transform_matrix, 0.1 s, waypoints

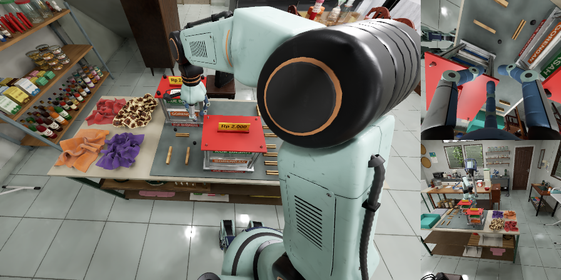R 444 292 1083, -2 -1 -100, 100 -8 -2, 30, tips 0 -23 147, 20 11 146, -20 11 146. Base. Camera 43 213 1507, 55 3 -84, 5 -100 0
matrix: 0.081 0.996 -0.024 0.444 0.997 -0.081 -0.008 0.292 -0.010 -0.023 -1.000 1.083; gripper: 0.030; thumb: 0.000 -0.023 0.147; index: 0.020 0.011 0.146; middle: -0.020 0.011 0.146
base: 0.000 0.000 0.000

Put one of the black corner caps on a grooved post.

matrix: 0.095 0.995 -0.016 0.452 0.995 -0.095 -0.007 0.313 -0.008 -0.015 -1.000 1.062; gripper: 0.029
base: 0.000 0.000 -0.001
